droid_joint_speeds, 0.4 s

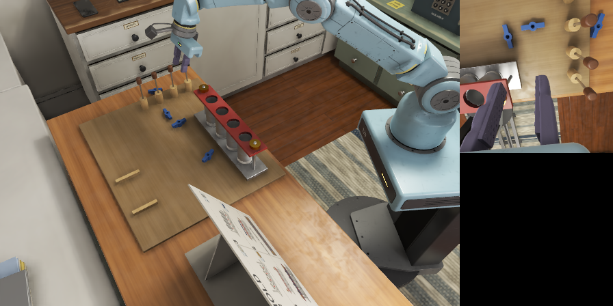R joints 13 54 -20 56 13 73 91, 738 -217 1059, 30 13 -95, 53 -85 5, 33. Torso joints 580. Camera 640 693 1703, -4 -64 -76, -100 7 -2

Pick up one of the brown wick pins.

[0.10, 0.35, -0.10, -0.42, 0.60, -0.55, 0.89, 0.54, 0.000]
